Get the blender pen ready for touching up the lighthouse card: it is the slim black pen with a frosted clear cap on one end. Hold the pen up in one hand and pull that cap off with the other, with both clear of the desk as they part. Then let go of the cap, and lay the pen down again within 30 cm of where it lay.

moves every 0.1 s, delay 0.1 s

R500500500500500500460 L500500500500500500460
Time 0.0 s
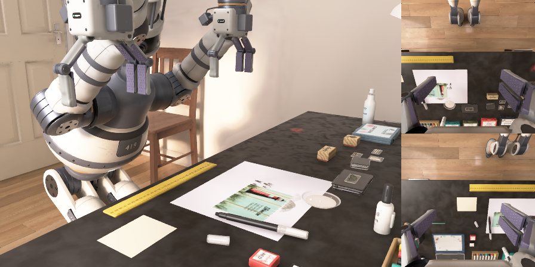C517 R464530391500600500559500581120e461503451 L516531473500600500559500581120e521502534

R506503500500500500460 L502502493498498501460
R516507501500499500460 L505505483494495502460
R526511501500498500500 L509508473491492503500
R532513502500497500500 L512509466488490503500
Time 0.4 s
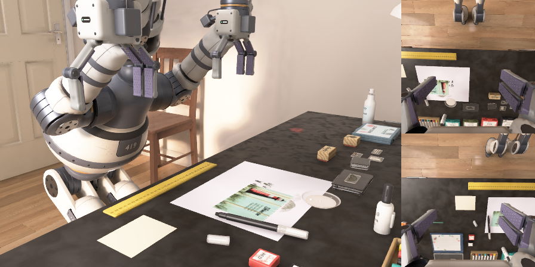C517 R468532391500600500558500581114e462504452 L518532469498600495555505584120e522503533

R535515501500497499460 L512510461485488504460
R538518501500497499460 L513511457484487504460
R539519501500497499460 L514511457484487504460e508514491
R539520502500496500460 L514511456484487504460
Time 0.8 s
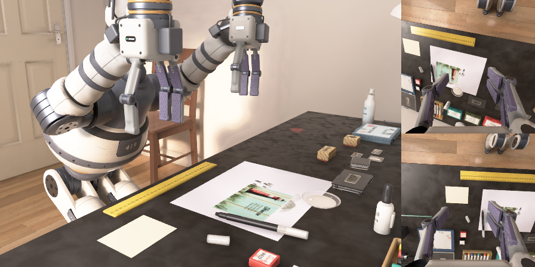C517 R483539392500600500555500583078e466508451 L523536453495597475539525589075e523507530

R538520501500497500465 L514511456484487504471
R537521500500497499500 L514511456484487504500
R536524499500497498500 L515511456483487504500
R535526500500497499500 L515510457483487504500
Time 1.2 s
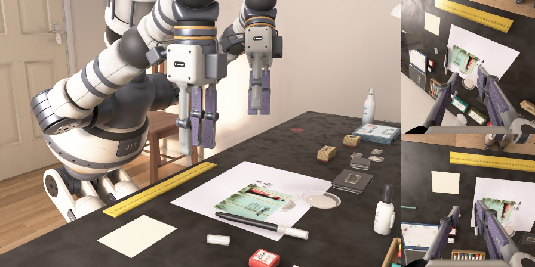C517 R498548392499600500551500586036e469514448 L529541435496589455521545587039e525512524

R532527499500497499500 L514510459484487504500
R527528497500497499500 L513509461485488504500
R520526497500497499500 L511508466487490503500
R514522497 L510507472489492503500e501514490
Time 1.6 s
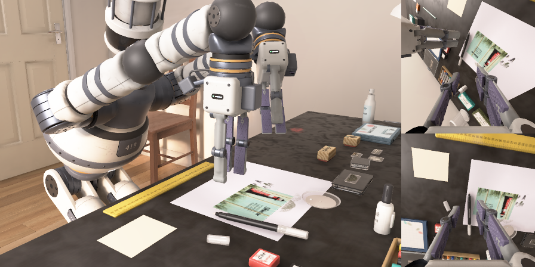C517 R511559392499600500547500588036e471521443 L535545418500578437503563578036e525518520

R508515498 L506504482492494502500e502510494
L503501492
hold
hold
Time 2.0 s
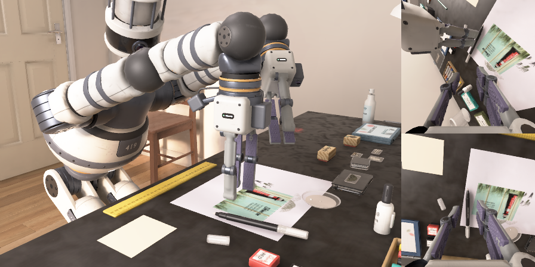C517 R514565392500600500546500589036e472525441 L537547412503572431496569572037e525522517

R501502499
R503510498
R504519496
R504525496500499500500e507514504
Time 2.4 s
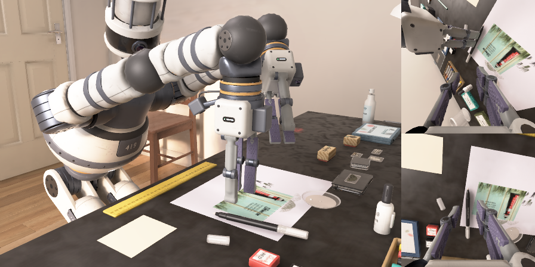C517 R514567391500600500546500589036e472526441 L537547412503572430497570572036e525522517

R503526498500499500464
R502520499
R501511500
R500504500499500499500
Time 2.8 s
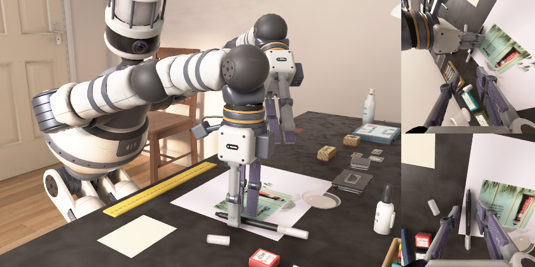C517 R515576390500600500546500589035e475531442 L537547412503572430496570572036e525522517

R500501500
hold
hold
hold
hold
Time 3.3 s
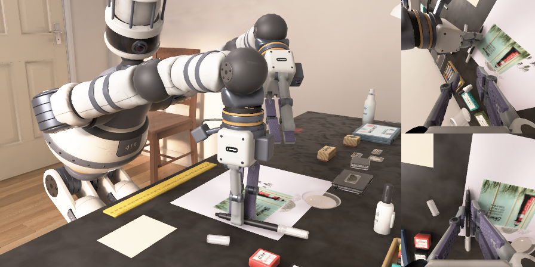C517 R515577390500600500546500589010e476531444 L537547412503572430496570572036e525522517

R500491500
R500482500500499500500
R498474501500493500500
R495472503500486500500
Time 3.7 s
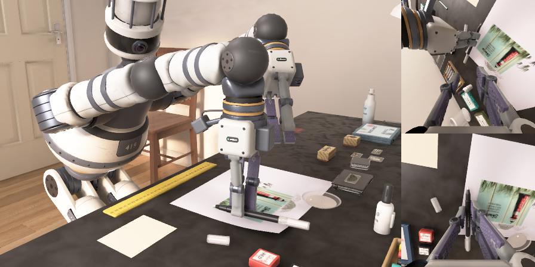C517 R515572390500600499544500590010e474529443 L537547412503572430496570572036e525522517

R490470507500481500500
R485472511500480501500
R481476515501480501500
R478480517500480501500e505486530
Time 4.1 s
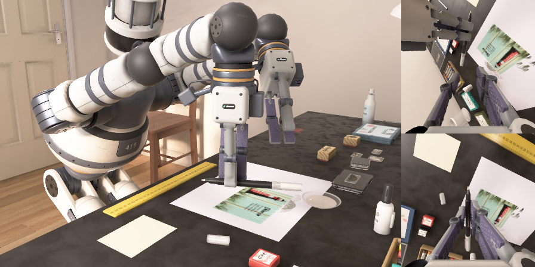C517 R511560393501600499519500598010e473522445 L537547412503572430496570572036e525522517

R478486516500483501500e503487529
R482490514500486501500e496482523
R489496508501492501500e494485511
R496498503
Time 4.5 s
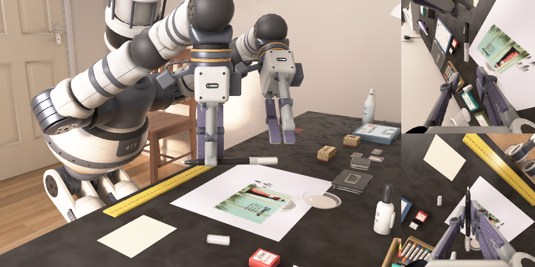C517 R503554399501600500496500600010e473515457 L537547412503572430496570572036e525522517

R500500500500500501500
hold
L498501499
L487505495
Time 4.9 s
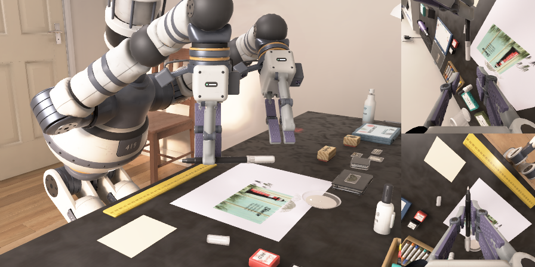C517 R502554400500600500495500600010e472514457 L537547412503572430496570572036e525522517

L475510489
L472515482
L476519479500500499464
L485516484
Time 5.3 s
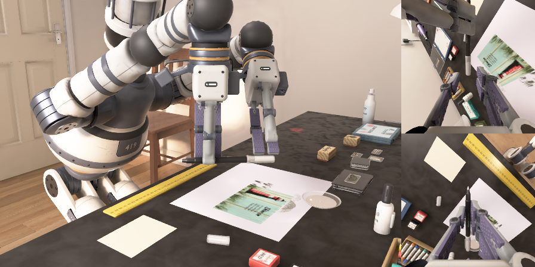C517 R502554400500600500495500600010e472514457 L528552407503572431497570572036e522522514

L493510490
L499504496
hold
hold
